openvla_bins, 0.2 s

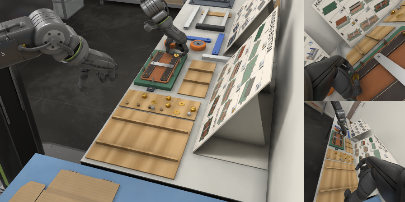R -123 -37 803, 2 79 61, 81 -38 45, 39, tips 13 4 97, 13 74 98, 5 37 63, -8 34 55, -18 33 50. L 94 -170 1273, 2 80 60, -94 -19 27, 10, tips 15 -23 91, 15 -54 91, 6 -38 53, -8 -35 47, -18 -35 42. Base. Camera 663, -2 -79 -61

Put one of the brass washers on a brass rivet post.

128 128 128 128 128 128 124 128 128 128 128 128 128 128 128 128 128 128 128 128 128 128 128 128 128 128 128 128 53 127 132 129 127 124 128 128 129 131 128 128 128 128 129 129 128 128 128
